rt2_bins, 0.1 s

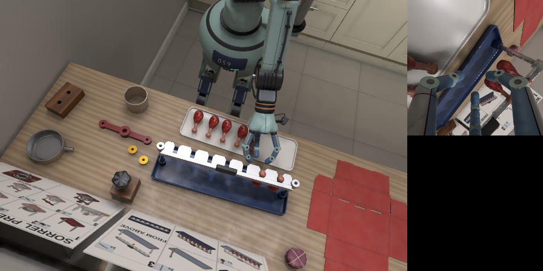R 501 183 73, 70 18 -69, 68 12 72, 46, tips 0 -31 146, 27 15 146, -27 15 146. Base. Camera 908 41 910, -46 -5 -89, -27 96 9

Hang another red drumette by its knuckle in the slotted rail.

0 123 127 128 129 141 128 170 128 128 128 128 128 128 128 128 128 128 128 128
